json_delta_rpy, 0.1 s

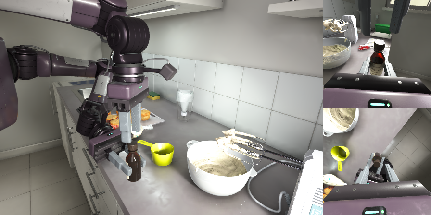R 564 8 207, 0 0 -100, -6 -100 0, 46. L 568 7 115, 84 -48 -25, -50 -87 0, 35. Camera 716 -378 410, -20 92 -33, 98 21 1

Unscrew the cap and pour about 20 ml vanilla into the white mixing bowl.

{"right": {"position": {"x": 0.1, "y": 0.0, "z": -8.3}, "rotation": {"roll": 0.1, "pitch": -0.2, "yaw": -1.1}, "grip": 0.35}, "left": {"grip": 0.23}}
